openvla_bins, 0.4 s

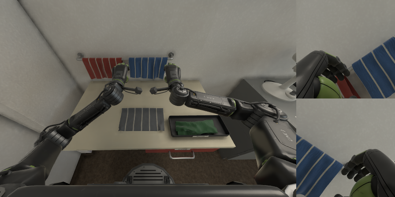R 105 -142 579, -3 -15 99, 1 -99 -14, 39, tips 15 20 124, 21 74 125, 4 74 125, -13 75 122, -28 77 109. L -122 -144 580, 2 -15 99, 0 99 15, 40, tips 15 -19 124, 21 -74 125, 4 -74 126, -12 -75 121, -27 -77 110. Base. Head 0 49. Camera 1359, 0 -66 -75

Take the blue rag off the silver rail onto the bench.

139 75 144 164 133 128 104 128 128 128 128 128 128 128 128 128 128 128 128 128 128 128 139 74 143 162 122 127 104 128 128 128 128 128 128 128 128 128 128 128 128 128 128 128 128 128 128 128 128
